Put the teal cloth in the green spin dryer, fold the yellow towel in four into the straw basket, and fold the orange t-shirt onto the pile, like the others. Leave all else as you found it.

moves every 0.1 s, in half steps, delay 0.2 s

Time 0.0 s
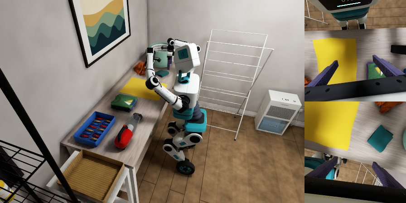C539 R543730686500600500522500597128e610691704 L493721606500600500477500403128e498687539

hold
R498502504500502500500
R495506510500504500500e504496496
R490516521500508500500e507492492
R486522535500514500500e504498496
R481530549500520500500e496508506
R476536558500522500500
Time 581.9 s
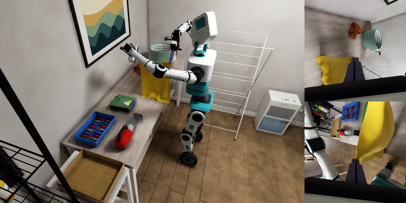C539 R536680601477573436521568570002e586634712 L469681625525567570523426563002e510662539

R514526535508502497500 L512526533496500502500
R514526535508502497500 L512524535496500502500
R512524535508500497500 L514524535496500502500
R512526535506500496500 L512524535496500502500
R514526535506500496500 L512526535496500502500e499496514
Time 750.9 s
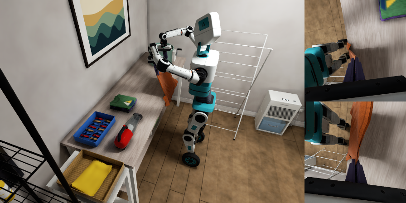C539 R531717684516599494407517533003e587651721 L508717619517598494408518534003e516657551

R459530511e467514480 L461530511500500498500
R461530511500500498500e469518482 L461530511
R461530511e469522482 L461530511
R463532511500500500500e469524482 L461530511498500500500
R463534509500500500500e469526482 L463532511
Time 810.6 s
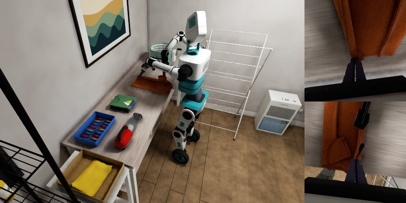C539 R528753670500600500534500594004e570664728 L459768698450585517467500406004e497684616

R488506465 L497498492
R488510465 L497502492
R488512467500500502500 L497504490
R488514467 L497504490
R490516467 L497504492
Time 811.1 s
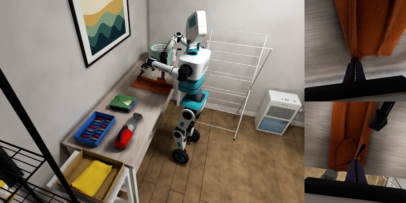C539 R524755661500600500534500594003e563664721 L458768695450585517467500406004e495683614

R490520469 L499506492
R488522473 L499508492e498494496
R490526475 L496508494
R492528477 L498506494
R494530477e483512479 L498508494
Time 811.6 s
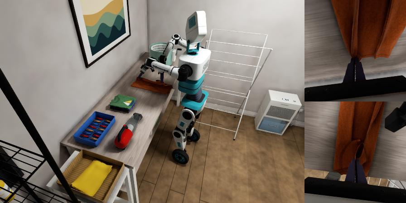C539 R521761653500600500534500594003e556668714 L457769693450585518466500406004e495682612

R493530481e484512477 L498508494
R495532486 L498510496
R497534490 L498510498
R498530494 L498508500
R498522496 L500506500
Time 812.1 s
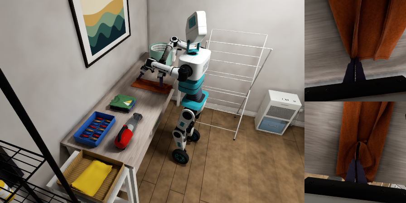C539 R520770648499600500534500594003e552672709 L457772692450585517467500406004e494684611

R498512498
L500502498
R500500500
hold
hold
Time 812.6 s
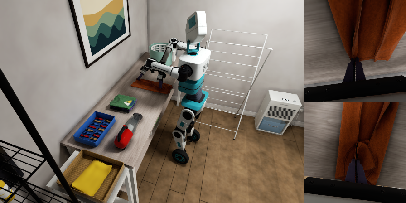C539 R520773648499600500534500594003e551674708 L457772691450585517467500406004e494684611

hold
hold
L498500502
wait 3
R500500500500500500515 L500500500500500500514
R500500498498500500505 L500500498498500500505
hold
R500502498496500500506 L498502500496500502506
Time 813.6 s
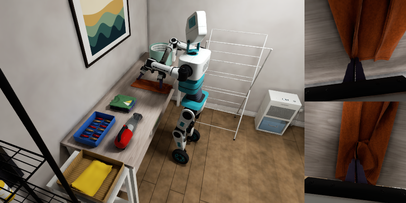C539 R520773647499600500534500594003e552674709 L457772691450585517467499406004e494684612

L498502498
R498502498496500502500 L500502498496500502500
R498500498496500502505 L498500498
R500500498498500502507 L500500498496500502504
R500500498498500500500 L498500498
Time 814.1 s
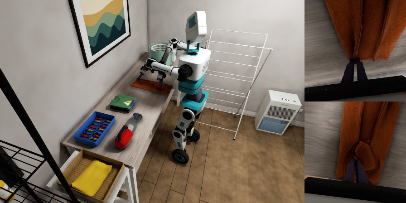C539 R519773647499600496533504594012e552675710 L456773691449585514466496406010e495685613

R498502498496500500503 L500502500496500502503
L498502498
R500500498496500502500 L500500498496500502500
R500500498 L498500498
R500502498498500502504 L500500500496500502504
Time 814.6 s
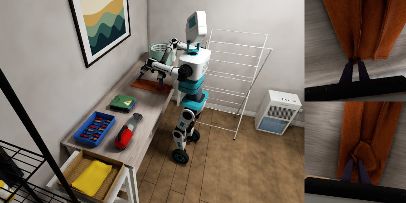C539 R519773646498600493534507594017e553676712 L456773691448584511467492406017e496685614

R498502498498500500500 L498500498
R500500498496500500500 L498500498496500500500
R498500498496500502500 L498500498496500502500
R498500498496500502504 L500500500496500502504
L498500498
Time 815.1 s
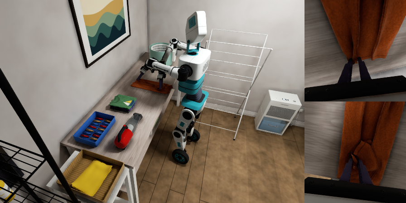C539 R519773646497600491533510594021e554677713 L456773690447584508467488406021e497686616

R500500498498500502500 L498500498498500502500
R500500496498500502500 L498500498496500502500
R500500498498500500504 L500500498496500502504
R498500498496500500500 L500500498496500500500
R498500498496500502500 L498500498496500502500
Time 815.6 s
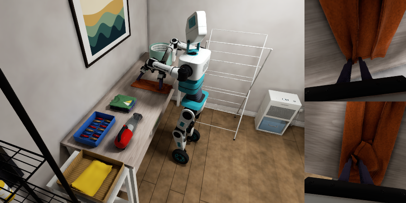C539 R519773645496599488533513593029e554677714 L456773690446584505467485407029e498686617

R498500498 L498500498
R500500498498500502504 L498500498496500502504
R500500496496500502500
R500500498 L500500498496500500500
R498500498498500500500
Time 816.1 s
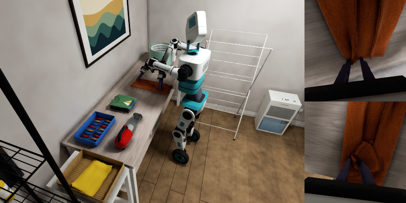C539 R518773645495599485533516593033e555678716 L455773689445583503467481407033e499687619

R498500498498500500500 L500500500498500502500
hold
R502500500500500500504 L500500500500500500504
L498500498500500500500
hold
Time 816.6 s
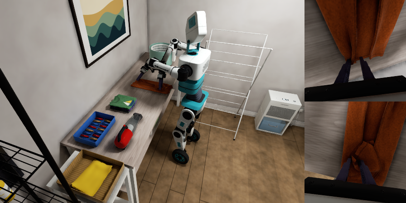C539 R518773644495599484533517593033e556679716 L455773689444583502467480408033e500687619

L500500500
R500500500500500500504 L500500500500500500497
R500500500500500500497
L500500500
hold
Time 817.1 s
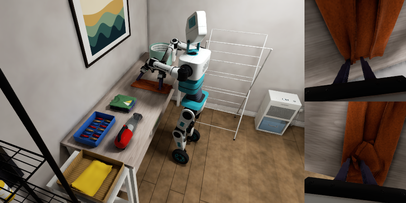C539 R518773644495599484533517593034e556678716 L455773689444583501467479408037e500687619

hold
R498500494 L498500496
R495500490 L497500492
R495500484 L493498485
R495500482e491496485 L491500483
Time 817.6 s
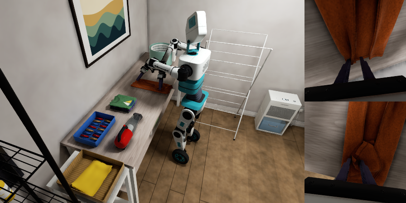C539 R518773643495599484533517593034e555679715 L454773688444583502467480408034e499687618

R493500479e491496485 L489500481
R491500479498500502504e489500481 L491500481
R493500479 L491500481e491486485
R493500479 L491500481498500500504
R493500479500500500497 L491500481
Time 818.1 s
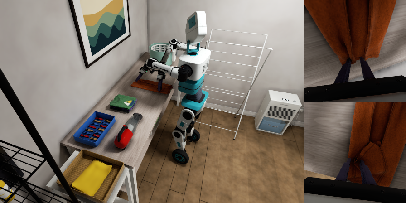C539 R516773637494598483533518593038e552678711 L452773683444583502467479408034e496684614

R493500479 L491502481
R493500479 L489500481500500500497
R493498479 L491498481
R495494484 L493494483
R495490488 L495490490
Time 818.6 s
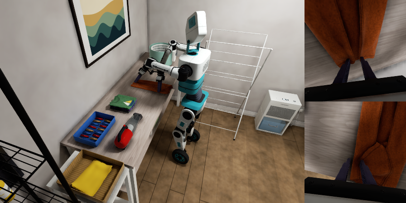C539 R514773632494598483533518593035e550679706 L450773678444583501467479408038e493683610

R496484494 L496484494
R498480498500500500503 L498482496
R498478498 L500480496
R498480496 L498480496
R498480498 L498480498500500500505
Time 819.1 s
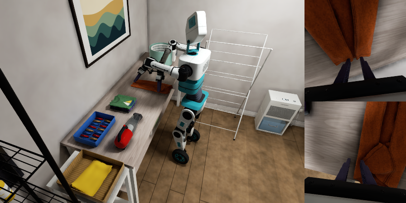C539 R514769630494598483533518593035e549678705 L449768676444583501467479408035e492680608

R498480498 L498480498500500500503
R498478498 L498480496
R498478496 L498480496e500482496
R498484498 L500484498
R498488500500500500504 L500488498
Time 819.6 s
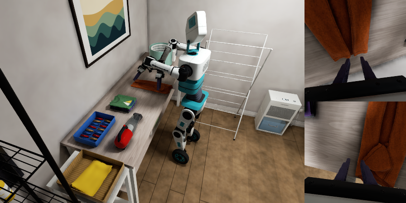C539 R513763630494598483533518593038e550675705 L448763675444583501467479408038e491676606

hold
hold
L500500500
R500500500500500500497
hold
hold
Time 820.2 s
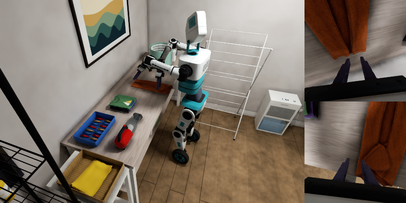C539 R513761630494598483533518593042e550674705 L448761675444583501467479408038e491675606

B502500505
B509500519
R498500498 B517501537
L496504498 B523501550
B524501552
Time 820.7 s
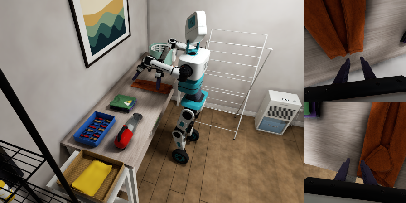C539 R509761626495598483528518594039e542674704 L442761668444583498472479406038e489675601

L498500498 B520501543
L502498500 B512500526
hold
R504498502 L504496504
hold
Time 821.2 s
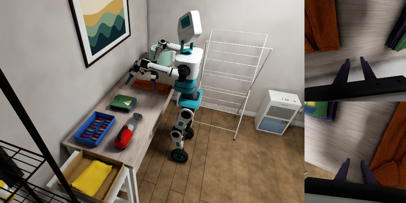C539 R500762618497598483515518597039e523674699 L428762651445583491484479403038e484675591

hold
hold
hold
R500500500
hold
hold
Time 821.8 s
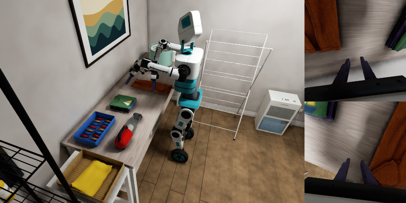C539 R501761619497598482516518597039e523674700 L429761652445583491484479404038e484675591

R497500510500498500500 L500500500500504498500
R494498522502494502500 L502498500500510496500
R489496537504490502500 L502498500500516494500
R486494551504486504504 L504498500501522492504
R486494559504484504500 L504498500501524492500
R486494561506484504500 L504496500501524490500
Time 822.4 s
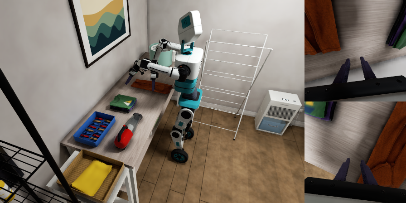C539 R499761626496599484508516598039e525674705 L429761652448585497472480406038e483674587

R484494561506484504500 L504496498501526490500
R484494561506482504500e519488537 L504496498503526490500
R484494563506482504500 L504498498501526490500
R484494563506484504500 L504496500501526490500
R484494563506484504500 L506498500501526490500e498498474
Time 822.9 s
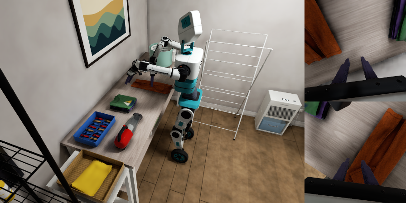C539 R494759643494599488491512599043e530672716 L430760651456589510449484416042e481673577

R484494561504484504503 L506498498501526490500
R484494559504484504500 L506496498501526490500
R484494561506484504500 L506496496501526490500
R482494561506484504500 L506496498501526490500
R482494561506484504497 L504496498501524490504
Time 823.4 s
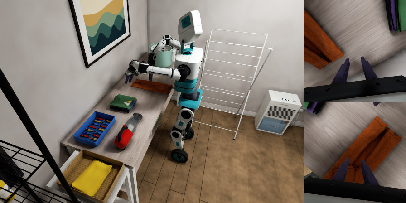C539 R490757660491599491476507597046e537672726 L432759651469593520428490431042e480675571

R484494561506484504500 L506496498501526490500
R484494561506484506500e524496526 L506498496503526490500
R480496555504482504500e523494522 L506498498501526492500
R477498548504480504500 L506498502498526494500
R471504536502478502500 L509504509496526496500
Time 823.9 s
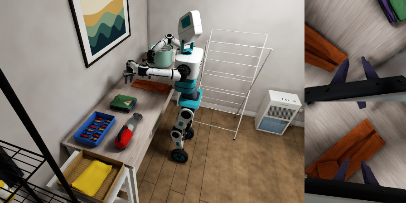C539 R485756676488599493460502592043e543671734 L434758650482595527413498450046e479678567

R468508522502476502500 L511508511496526498500
R465510514500476502500 L509508515496528498500e500506524
R461510511500474500505 L509508517494528500503
R461510511500474500500 L511508517494526500500
R463512511500474502500 L511508517494526500500
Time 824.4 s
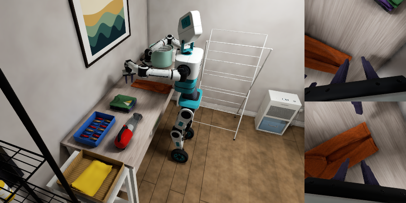C539 R476757683489599491441501580043e542675733 L436759654492596526403499474046e479681573

R463512511500474502500 L509508515494526500500
R463512513500474502496 L511508517496526500503
R461510511500474502500 L511508517496528500496
R461510511500474502497 L509508515494528502500
R463512511500474500500 L509508515494526502500
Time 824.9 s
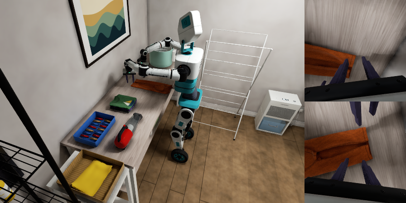C539 R465761686491599488421501561044e537681729 L439762658499598522400499502045e480684580

R463512513500474502500 L509508517494526500500
R461510511500474502500 L509508515494526500500
R461512511500474502500 L509510515496526500500
R467520510500478502500 L507518513496524500500
R475528508502482502500 L505526510496518500500
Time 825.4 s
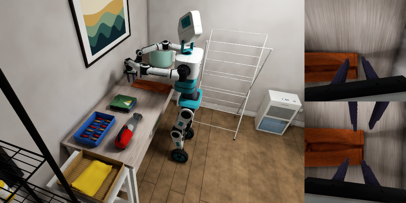C539 R456764689494599485409501542045e531687720 L442764662504598517403499525045e483687590

R486530505502490502500 L504528506498510500500
R494524502502496502500e493508489 L502524502
R498514502e496500496 L500514500500500502500
R498504500500500500500
hold
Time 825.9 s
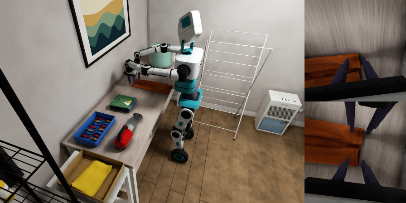C539 R452770690495599486406500533045e528690715 L443770664505599515406500534045e484691595

R500500500
hold
hold
hold
hold
R500502500 L500502500
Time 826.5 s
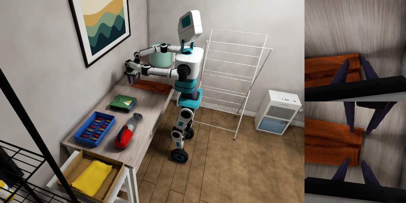C539 R452770690495599485406500534045e528690715 L443770664505599515406500534045e484691595

L500504500
R500504500 L500504500
R500506500 L500504500
R500506498 L500506500
R500506498 L502508502
R502506500 L502506502
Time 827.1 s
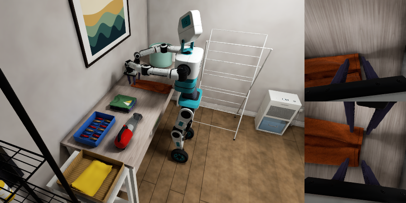C539 R452771690495599485406500534045e528691715 L443771663505599515406500533045e484692595

R502506500 L500506500
R500506500 L500506500
R500506500 L500506500
R500506500 L502506500
R502506500 L502506500
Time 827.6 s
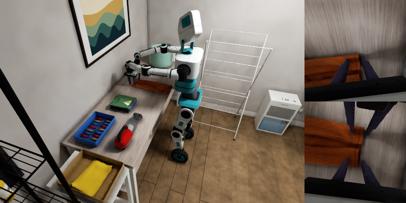C539 R452773690495599485406500534045e528692715 L443773664505599515406500533045e485693595

R502506500 L500506500
R500506500 L500506500
R500506500 L502506500
R500506498 L502506500
R500506500 L500506500
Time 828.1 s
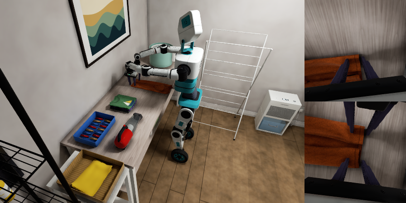C539 R453775690495599485406500534045e528693715 L443775664505599515406500534045e485693595

R500506500 L500506500
L500504500
R502502498 L500502500
R500502500 L500502500
R500502502
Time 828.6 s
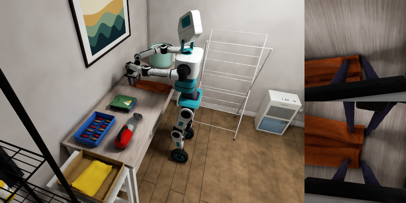C539 R453776690495599485406500534045e528693715 L443776664505599515406500533045e485694595

hold
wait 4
R502502500
hold
hold
hold
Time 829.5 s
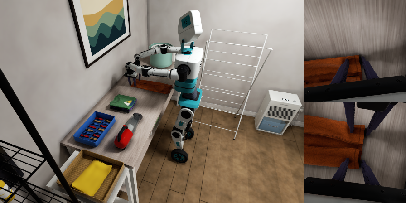C539 R453776690495599485406500534045e528694715 L443776664505599515406500533045e485694595

L500502500
R500504500
R500506500 L500504500
R500508500
R500508500 L500504500
L500504500
R500508500500500500494 L498504500500500498494
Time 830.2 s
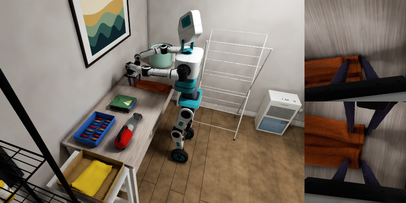C539 R453776690495599485406500534045e528694715 L444776664505599515406500534045e485695595

L498504502
L500506502500500500500
R500508500500500502504
hold
L498506500
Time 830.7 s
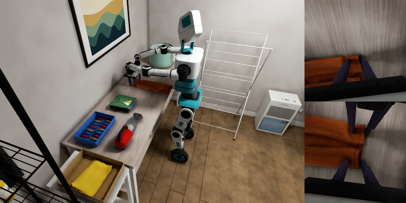C539 R453776690495599485406500534039e528694715 L444777664506599515406500534039e485695596

R500508500500500500492 L500506500500500500492
R502510500 L502506498
R504508498502500500494 L504506498500500500494
R506508498 L506508496
R506510498500500500493 L506508498500500500493
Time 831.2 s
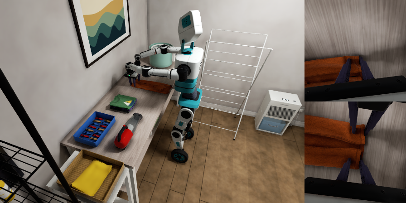C539 R454776690495599486406500534025e529694715 L444777663506599515406500534025e485695595

R508510497 L506506496
R506510498500500500494 L504508496500500500494
R508510499 L506508496
R508510499500500500495 L506508496500500500494
R510510499 L508508497
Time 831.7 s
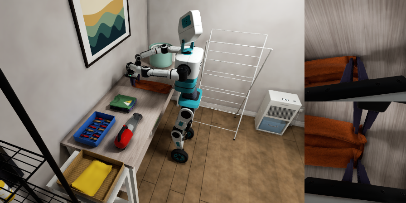C539 R455776689495599485406500534008e530693717 L446777663505599515406500534008e484694592

R508510499 L508508497
R510510499 L508508497
R510510499 L508508497
R510510499 L508508497
R508510499 L506508496
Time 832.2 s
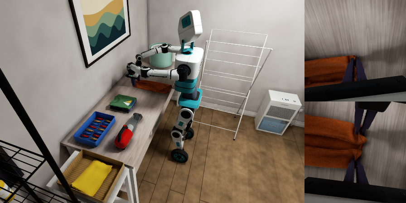C539 R457776689494599485406499534007e531693719 L447777662505599516406499534007e483694590

hold
hold
hold
R508502499 L504500496
R510494497500498498500 L509492493496500498500
R510484497500498498500 L511482493
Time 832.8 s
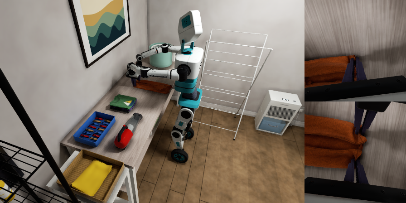C539 R458776688494599485406500534007e531693720 L448776662505599515406500534007e483693589

R512472497498500496495 L512472495498500498500
R514468495 L512468495
R512470495498500498500 L512470495498500496500
R512472497498500496500 L512472495
R514472497 L512472497498500496500
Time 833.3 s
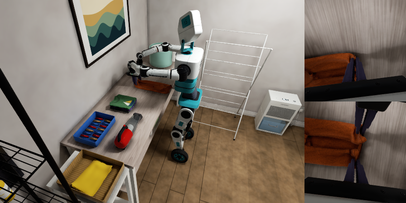C539 R461770687497599485406502533005e533689723 L452770660507599513406502534006e482690586

R514472495500500496500 L514472495
R512472495 L514472495498500496500
R510474495498498498500 L510474495
R510482497498500498500 L508480497
R506490498 L506490498
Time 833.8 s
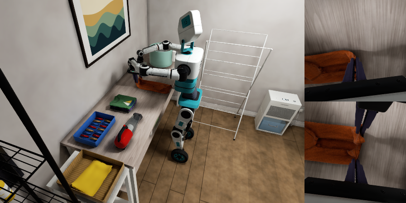C539 R465762686499599484406505533004e534686725 L455762659510599512406505534006e481686584

R502496500500500498500 L502498500500500498500
hold
hold
hold
hold
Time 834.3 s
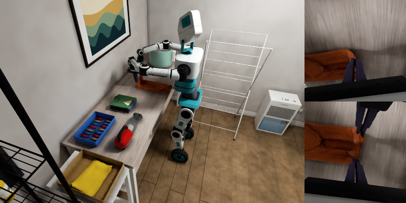C539 R465761686500599483406506533004e534685725 L456761659511599512406506534006e481685583

hold
L502502500
hold
L500500500
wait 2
R502496500500500500514 L504496500
R506490498500500500497 L506490498
R512482497 L510480495
